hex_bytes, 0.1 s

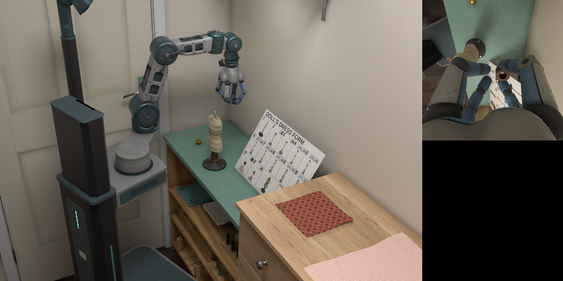R 90 1003 2075, 1 100 1, 94 -1 -34, 29, tips 0 -19 154, 29 0 158, 0 29 158, -15 0 153. Base. Camera 1300, 0 50 86, 100 0 0

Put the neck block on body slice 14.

6FD76E7C0800800800E96800800800800800800800800800800800800800800800
